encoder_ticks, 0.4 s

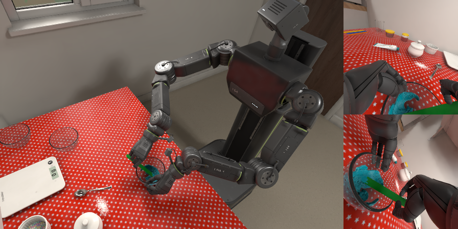R joints 70 27 -83 86 -154 50 -148, 661 -54 71, 42 -17 -89, 75 61 24, 7, tips 15 24 91, 15 50 92, 5 38 52, -9 36 47, -18 35 43. L joints 39 14 -41 86 5 -63 108, 661 42 51, 44 -63 -64, -72 -68 17, 0, tips 13 -32 104, 17 -43 106, 4 -43 105, -11 -40 102, -23 -40 92. Torso joints 621. Camera 846 362 818, -45 -54 -71, -82 57 8
2844,2357,1108,3024,301,2612,368,7,15,24,91,15,50,92,5,38,52,-9,36,47,-18,35,43,2488,2202,1582,3026,2110,1327,3275,0,13,-32,104,17,-43,106,4,-43,105,-11,-40,102,-23,-40,92,621

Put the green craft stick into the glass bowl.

2849,2358,1110,3030,306,2618,367,10,14,22,91,15,52,92,5,37,53,-9,36,47,-18,35,43,2488,2202,1582,3026,2111,1326,3275,0,15,-47,99,16,-32,101,4,-40,103,-10,-37,101,-23,-40,92,621
